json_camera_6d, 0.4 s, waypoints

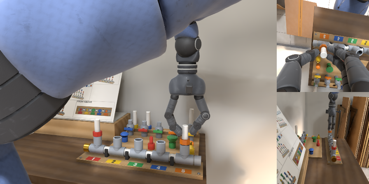R 152 117 684, 1 99 15, -98 -2 20, 22, tips 0 -23 177, 15 21 178, -15 22 178. Camera 1168, -1 -99 -14
{"arm": {"position": [0.152, 0.117, 0.684], "rotation": [-0.199, 0.146, -0.969, -0.980, -0.019, 0.198], "gripper": 0.022, "thumb": [0.000, -0.023, 0.177], "index": [0.015, 0.021, 0.178], "middle": [-0.015, 0.022, 0.178]}}

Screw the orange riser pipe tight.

{"arm": {"position": [0.151, 0.117, 0.686], "rotation": [0.541, 0.118, -0.832, -0.841, 0.083, -0.535], "gripper": 0.022, "thumb": [0.000, -0.023, 0.177], "index": [0.015, 0.021, 0.178], "middle": [-0.015, 0.022, 0.178]}}
